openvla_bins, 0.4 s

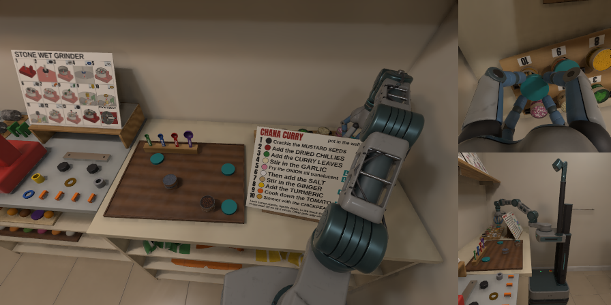R 512 -52 857, 0 67 74, -49 -65 58, 52, tips 0 -35 157, 35 0 157, 0 36 157, -36 0 157. Base. Head 5 48. Camera 1565, 0 -67 -74

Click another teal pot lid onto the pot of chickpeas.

137 130 127 128 130 130 59 128 128 128 128 128 128 128 128 128 128 128 128 128 128 128 128 128
